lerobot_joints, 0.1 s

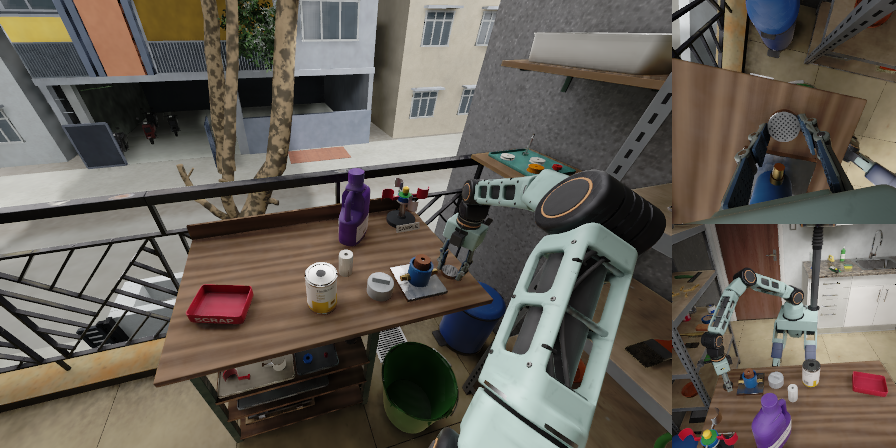R joints 46 55 34 74 -32 60 -136, 573 -274 24, 0 0 -100, -79 -62 0, 51. Torso joints 233. Base. Camera 7 130 642, 80 -5 -60, -6 -100 0
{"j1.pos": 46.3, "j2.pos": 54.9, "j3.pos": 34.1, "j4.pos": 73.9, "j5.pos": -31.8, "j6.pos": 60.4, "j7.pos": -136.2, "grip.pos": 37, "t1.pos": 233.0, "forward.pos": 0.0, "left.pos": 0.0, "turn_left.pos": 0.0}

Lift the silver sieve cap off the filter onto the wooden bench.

{"j1.pos": 46.4, "j2.pos": 54.8, "j3.pos": 34.1, "j4.pos": 74.2, "j5.pos": -31.8, "j6.pos": 60.2, "j7.pos": -136.2, "grip.pos": 49, "t1.pos": 232.8, "forward.pos": -0.1, "left.pos": -0.1, "turn_left.pos": 0.0}
